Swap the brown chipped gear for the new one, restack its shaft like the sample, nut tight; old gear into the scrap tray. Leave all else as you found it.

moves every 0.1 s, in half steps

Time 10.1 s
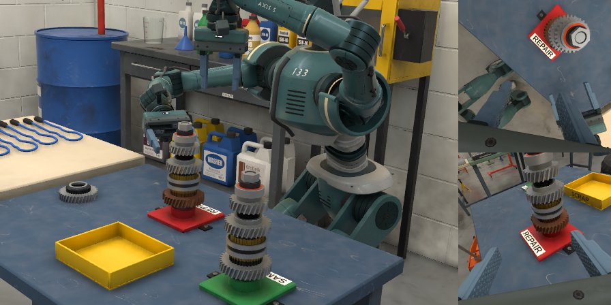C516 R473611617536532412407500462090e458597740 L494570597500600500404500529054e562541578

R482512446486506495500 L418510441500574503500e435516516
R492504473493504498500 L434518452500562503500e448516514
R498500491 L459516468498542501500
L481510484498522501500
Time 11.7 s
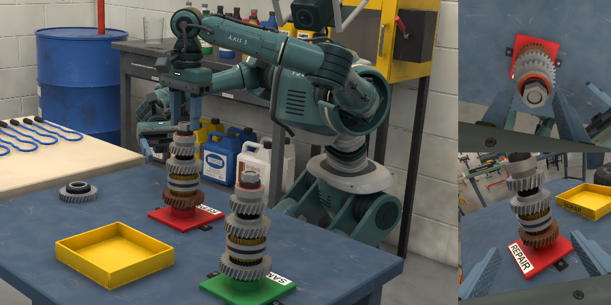C516 R471613609534526410406500465090e459602734 L478589583500600500428500570049e551552577

hold
L500500500500500500460
L500500500500500500460
L500500500500500500460
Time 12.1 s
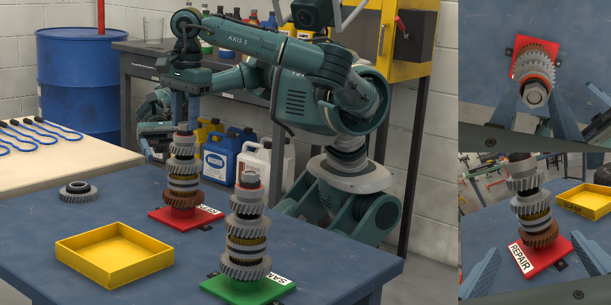C516 R471613609534526410406500465090e459602734 L478589583500600500428500570033e551552577

L500500500500500500462
hold
hold
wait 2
L500500500500466500500e502490503
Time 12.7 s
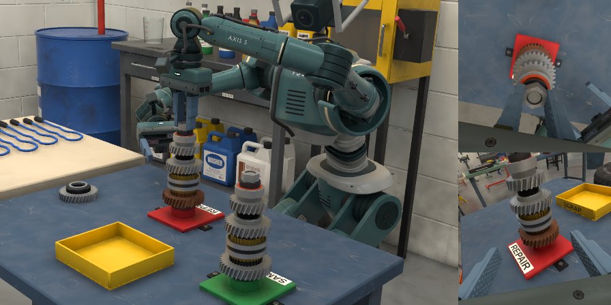C516 R471613609534526410406500465090e459602734 L478589583500600499428500570026e551552577

L500500500502428499500
L500500500502400499500
L500500500502390499500e502486506
L500500500502384499500
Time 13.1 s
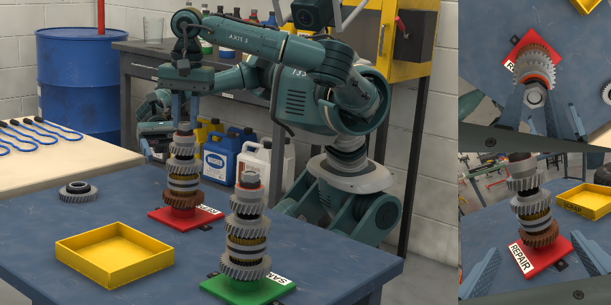C516 R471613609534526410406500465090e459602734 L478589583500600499401500515026e552549577

L500500500502382499500
L500500500502382499500e500486507
L500500500502384499500
L498500501502384499500e500484510
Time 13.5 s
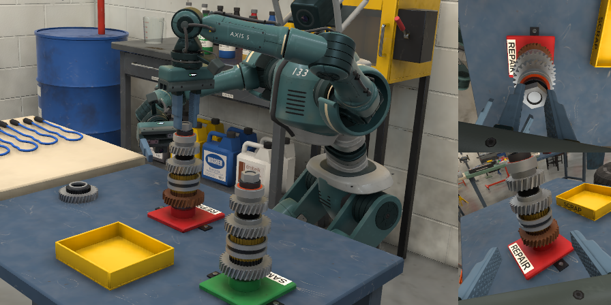C516 R471613609534526410406500465090e459602734 L479589583500600499417499445026e553546579

L498500501503384498500
L498500501503384498500e500484510
L497500500503384498500
L497500500502382499500
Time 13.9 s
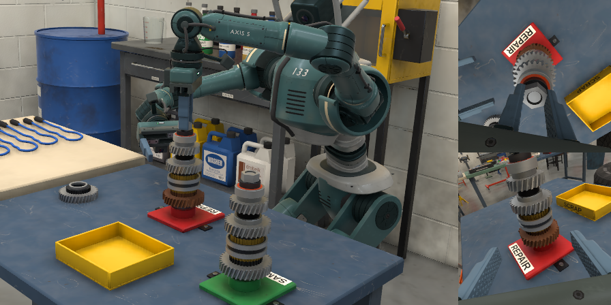C516 R471613609534526410406500465090e459602734 L479589583500600499495499400026e553543581

L497500500502382499500e501484512
L497500500502382499500
L497500500502384499500
L497500500502384499500
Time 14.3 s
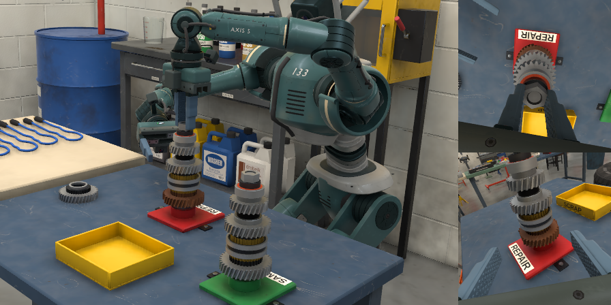C516 R471613609534526410406500465090e459602734 L479589583500600499571499429026e553540582

L497500500502384499500
L499500498502384499500e499506496
L499500498502382499500
L499500498502382499500
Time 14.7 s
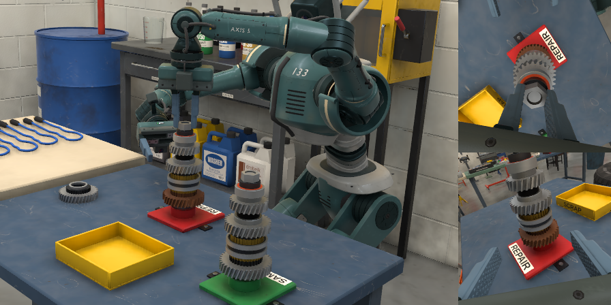C516 R471613609534526410406500465090e459602734 L479589583500600500600500505026e553540583

L499500498502386499500e500502500
L499500498502394499500
L499500498502410499511
L499500498502444499500
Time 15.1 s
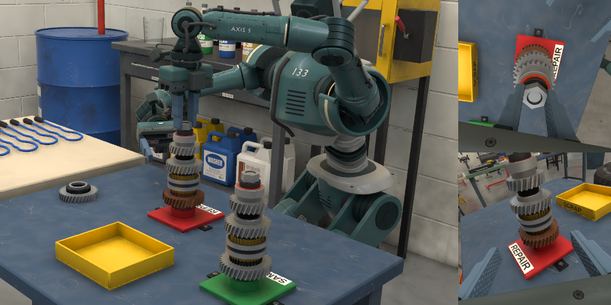C516 R471613609534526410406500465090e459602734 L478589583500600500570500572032e554540583

hold
hold
hold
hold
L500500500500536500500
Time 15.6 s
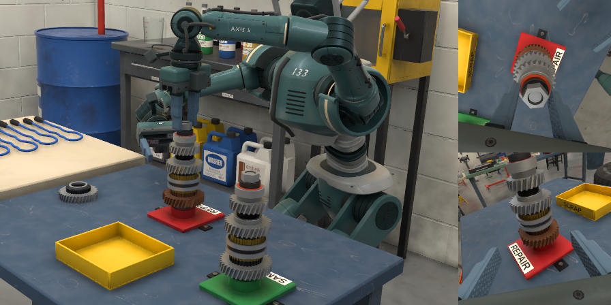C516 R471613609534526410406500465090e459602734 L478589583500600500563500578037e553540583

L500500500500574500500e501508494
L500500500501600502500
L500500500500610503500
L500500500500614503500e500514490
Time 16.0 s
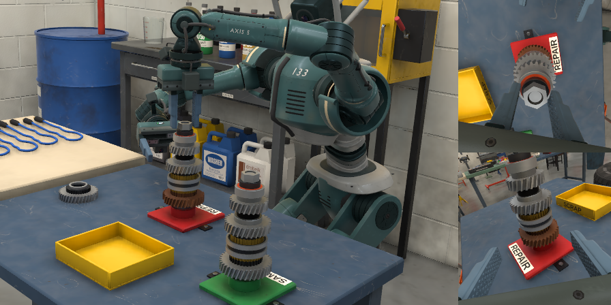C516 R471613609534526410406500465090e459602734 L478589583500600501597500525037e553542581

L502500499498616501500
L500500500498616501500
L500502500500616500500e495514494
L500500500500616500500
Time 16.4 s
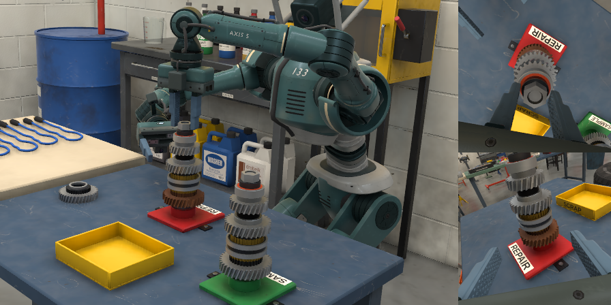C516 R471613609534526410406500465090e459602734 L478589583500600500589500454037e553545579

L500498500500616500500e498510497
L502500499498618501500
L500500500500618503500
L500502500501616502500e498512494
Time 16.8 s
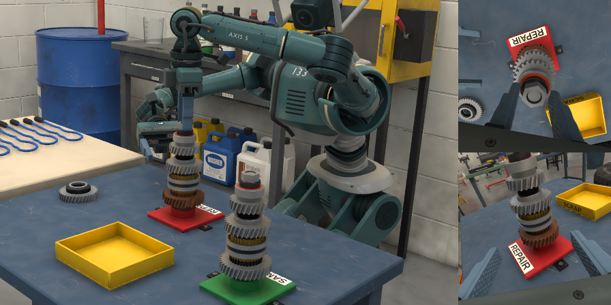C516 R471613609534526410406500465090e459602734 L478589583500600500515500401037e552548578

L500500500500616500500
L500500500498616501500
L500500500498616501500e499510496
L502500499498616501500
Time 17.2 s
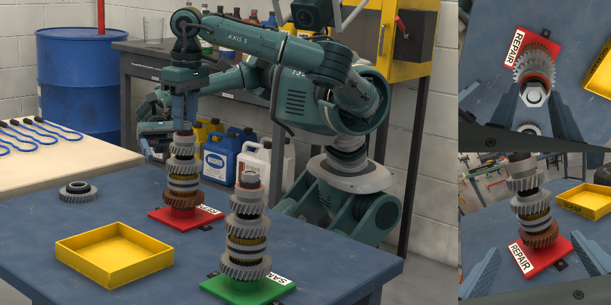C516 R471613609534526410406500465090e459602734 L478589583500600499438500422037e552551577

L500500500500618500500e499508498
L500500500501618502500
L498500501501616502500
L500500500498616501500e498508497
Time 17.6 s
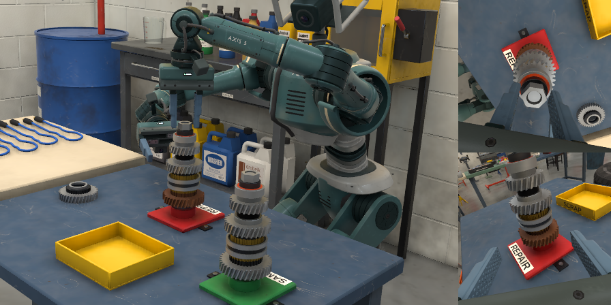C516 R471613609534526410406500465090e459602734 L478589583500600500400500495037e551553576

L500500500498616501500
L500500500500616503500
L500502500501616502500e500508497
L500500500498606501500
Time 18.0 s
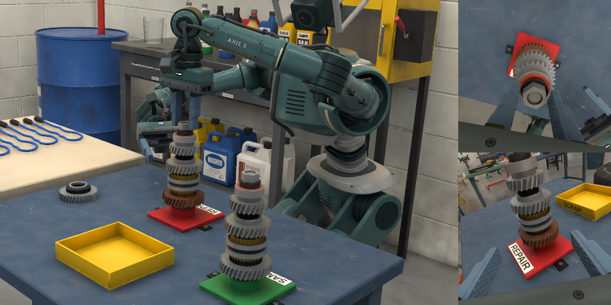C516 R471613609534526410406500465090e459602734 L478589583500600500428499570037e551555576

L500498500498590501500
L500500500500554500500
L500502500500522500500
L500500500500504500500
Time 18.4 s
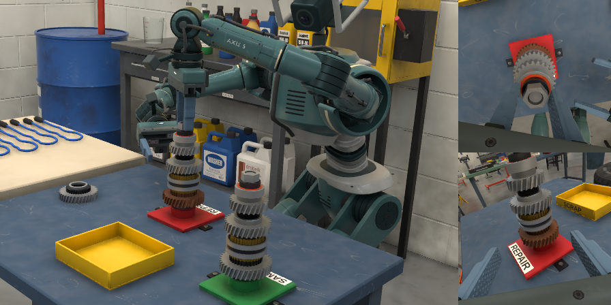C516 R471613609534526410406500465090e459602734 L478589583500600500464500593037e550556575

L500500500500500500463
hold
hold
hold
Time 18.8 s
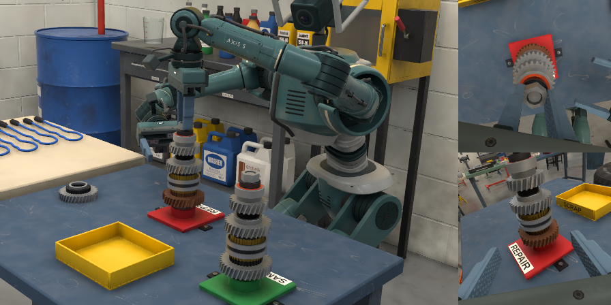C516 R471613609534526409406500465090e459602734 L478589583500600500465500594027e550556575

hold
hold
L500500500500464500500
L500500500500426500500e504490502
L500500500502400499500
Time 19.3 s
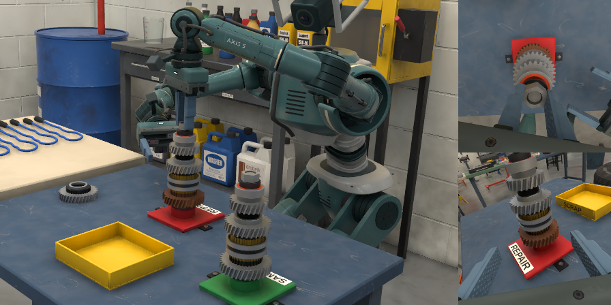C516 R471613609534526410406500465090e459602734 L478589583500600500442500582026e550555576

L500500500502390499500
L500500500502386499500e502488503
L500500500502382499500
L500500500502382499500
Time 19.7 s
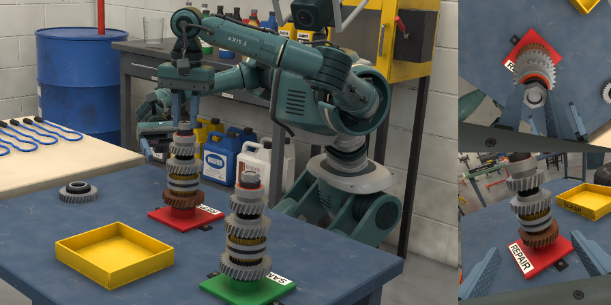C516 R471613609534526410406500465090e459602734 L478589583500600499401500515026e551553576

L500500500502384499500e501488504
L500500500502384499500
L500500500500384497500
L500500500500384497500e500488507
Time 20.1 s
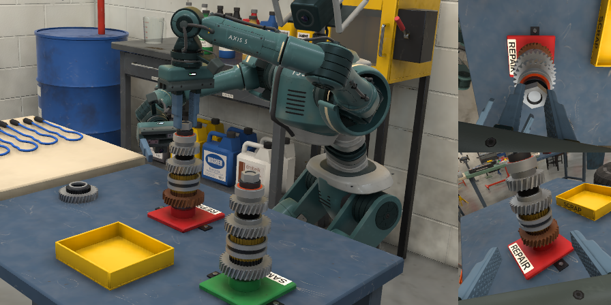C516 R471613609534526410406500465090e459602734 L478589583500600499422499437026e552551577

L498500501502384499500
L498500501502382499500
L498500501502384499500e502486506
L498500501503384498500
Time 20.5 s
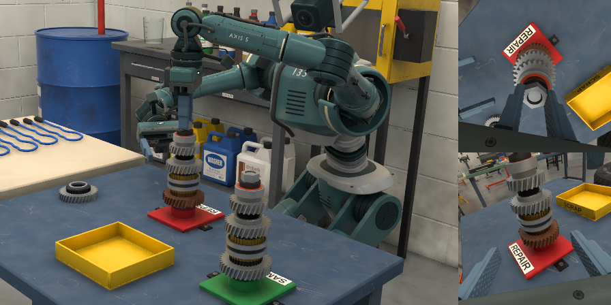C516 R471613609534526410406500465090e459602734 L479588583500600499484499401026e552549578

L498500501503382498500
L498500501503384498500e500486507
L498500501502384499500
L498500501502384499500
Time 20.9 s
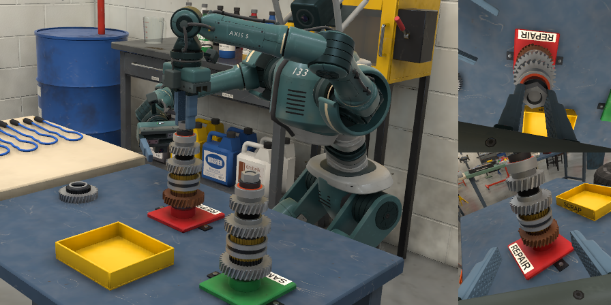C516 R471613609534526410406500465090e459602734 L479588583500600499570499429026e553546579

L498500501502384499500e502484509
L498500501502384499500
L498500501502382499500
L498500501502382499500e501484512
